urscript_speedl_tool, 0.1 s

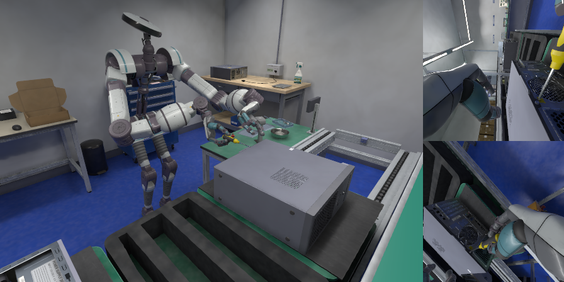R 74 485 1116, 78 6 -62, -20 97 -16, 14, tips 21 40 153, 34 73 154, 8 76 154. L 194 388 952, 38 48 -80, 77 32 56, 24, tips 21 -27 153, 22 -89 155, 9 -54 93. Base. Camera 1496, 0 41 91, 100 1 0

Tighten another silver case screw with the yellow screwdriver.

speedl(in_tool([-0.005, -0.006, 0.003, 0.00, 0.00, 0.00]), a=5) # right
rq_move(254) # right
set_thumb([0.000, 0.000, 0.000]) # right
set_index([0.000, 0.000, 0.000]) # right
set_middle([0.000, 0.000, 0.000]) # right
speedl(in_tool([0.000, 0.000, 0.000, 0.00, 0.00, 0.00]), a=5) # left
rq_move(204) # left
set_thumb([0.000, 0.000, 0.000]) # left
set_index([0.000, 0.000, 0.000]) # left
set_middle([0.000, 0.000, 0.000]) # left
set_base([0.000, 0.000, 0.00])
